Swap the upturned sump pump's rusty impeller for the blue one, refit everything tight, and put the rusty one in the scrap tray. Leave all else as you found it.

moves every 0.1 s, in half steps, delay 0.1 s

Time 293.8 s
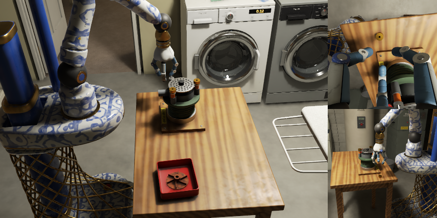C537 R492715592500600500589500453043t500470646i526515647m475515647e431602572

R492564509500426500500
R494560506502448501500
R495548504502470501500
R499532502501486498500
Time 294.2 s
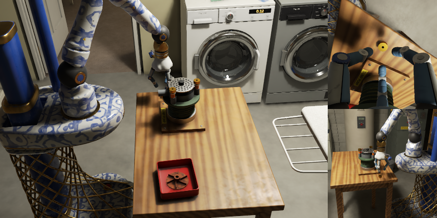C537 R490729595500600500600500509043t500470646i526515647m475515647e438606576

R500516500
hold
hold
hold
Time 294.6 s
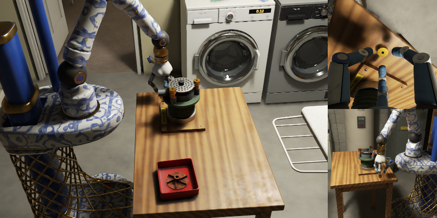C537 R490734595500600500599500516043t500470646i526515647m475514647e441608577

R501510498t500504500i496497500m504498500
R503522499
R504528500t500504500i496497500m504498500
R503528499t500504500i495498500m504498500
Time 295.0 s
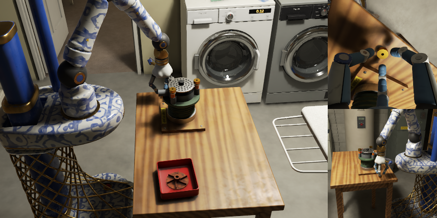C537 R490737595500600500599500516036t500474646i523513647m478513647e442609578

R500524500t500504500i495498500m504498500
R500516500t500504500i495498500m504497500
Rt500504500i495497500m504497500
Rt500504500i495497500m504497500
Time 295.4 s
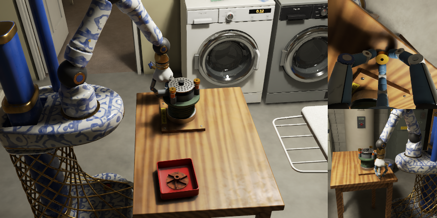C537 R490741595500600500599500515026t500478646i518511647m482510647e445612579

Rt500504500i495497500m505498500
Rt500502499i496497498m504498498
Rt500508496i489493493m511494493
Rt500513493i482490489m518490489
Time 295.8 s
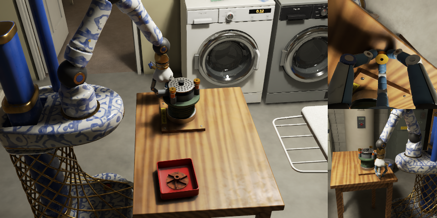C537 R490741595500600500599500515022t500480647i516509647m484509647e445612579

Rt500515493i481489488m518490489
Ri482490489m517490490
hold
R500496500500498500500
